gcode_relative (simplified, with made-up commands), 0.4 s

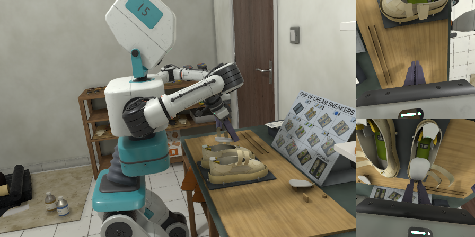R 444 71 138, 42 1 -91, -4 100 -1, 14. L 427 289 127, 0 0 -100, -100 -2 0, 2. Base. Camera 83 -1161 635, 9 95 -29, 99 -12 -10

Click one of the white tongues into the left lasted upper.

T1 G91 G1 X0.4 Y7.2 Z-8.7 A-0.2 B0.2 C-0.8 S6.5
T2 G91 G1 X0.0 Y0.0 Z0.0 A0.0 B0.0 C0.0 S6.0
